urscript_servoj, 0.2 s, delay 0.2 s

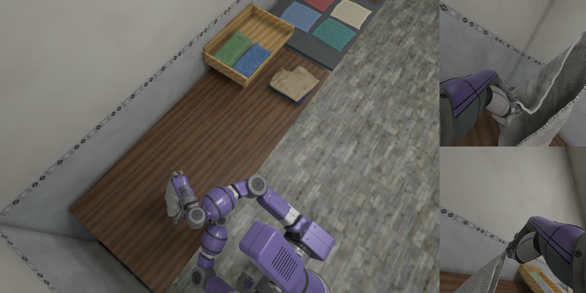R joints 133 7 -81 80 18 -103 78, 664 -20 475, 64 -32 -70, 63 -31 71, 0, tips 15 44 124, 23 49 125, 7 48 126, -12 47 122. L joints 78 10 -61 105 -29 -107 135, 609 24 252, 89 -19 -41, -27 -95 -15, 0, tips 16 -39 125, 23 -51 126, 2 -48 125, -12 -47 122. Torso joints 417. Base. Camera 312 146 1583, 24 -33 -91, -79 -61 2
servoj([2.3142, 0.1230, -1.4185, 1.3891, 0.3167, -1.7966, 1.3634]) # right
rq_move(255) # right
set_thumb([0.015, 0.044, 0.124]) # right
set_index([0.023, 0.049, 0.125]) # right
set_middle([0.007, 0.048, 0.126]) # right
set_ring([-0.012, 0.047, 0.122]) # right
servoj([1.3622, 0.1678, -1.0691, 1.8378, -0.5009, -1.8705, 2.3491]) # left
rq_move(255) # left
set_thumb([0.016, -0.039, 0.125]) # left
set_index([0.023, -0.051, 0.126]) # left
set_middle([0.002, -0.048, 0.125]) # left
set_ring([-0.012, -0.047, 0.122]) # left
set_torso([0.417])
set_base([0.000, 0.000, 0.0000])

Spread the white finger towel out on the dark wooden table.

servoj([2.2950, 0.2548, -1.3878, 1.5303, 0.3337, -1.6880, 1.3299]) # right
rq_move(254) # right
set_thumb([0.019, 0.072, 0.109]) # right
set_index([0.018, 0.029, 0.115]) # right
set_middle([0.005, 0.039, 0.120]) # right
servoj([1.4203, 0.3474, -1.0953, 1.9694, -0.3956, -1.7452, 2.1776]) # left
set_thumb([0.019, -0.072, 0.109]) # left
set_index([0.019, -0.030, 0.117]) # left
set_middle([0.005, -0.040, 0.121]) # left
set_base([0.000, 0.000, 0.0001])
